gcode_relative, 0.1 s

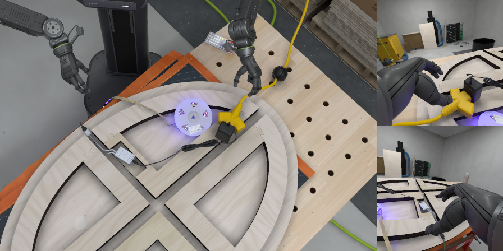R 469 -32 229, 24 57 -78, 95 5 32, 68, tips 13 -1 104, 20 80 106, 6 80 105, -8 34 55, -18 33 50. L 443 500 215, 54 -24 -81, -57 -81 -15, 50, tips 13 -8 105, 20 -71 105, 6 -70 105, -8 -34 56, -18 -33 50. Camera 1196 257 1643, -39 4 -92, -5 100 6

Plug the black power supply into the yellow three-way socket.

M2
